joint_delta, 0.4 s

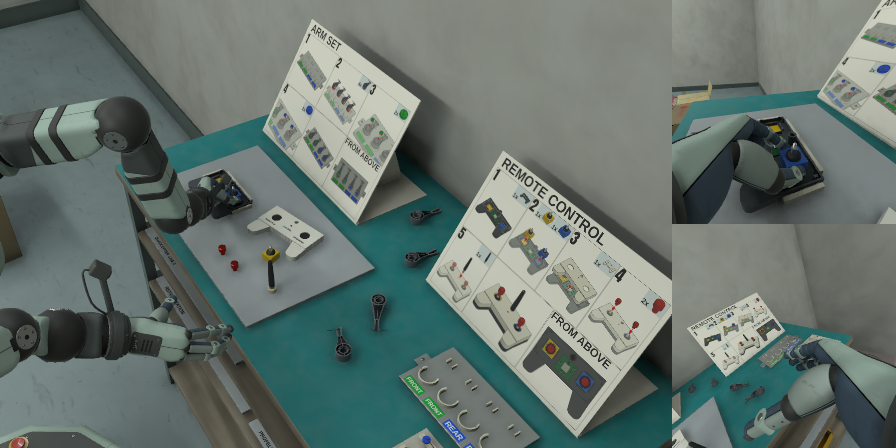R joints 144 58 45 134 28 28 34, 511 -129 263, 41 82 -40, 86 -50 -13, 81, tips 13 -10 103, 18 89 104, 3 90 105, -11 90 102. L joints 113 -7 -4 108 54 3 146, 478 427 34, 64 45 -62, 56 -83 -2, 11, tips 13 -23 104, 13 -57 105, 5 -38 52, -8 -36 47. Torso joints 686. Base. Camera 715 -875 1099, -1 75 -66, 100 1 0

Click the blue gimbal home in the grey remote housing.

L491501499493500502502489t501488496i501513496m500501501r500500500 B500500500
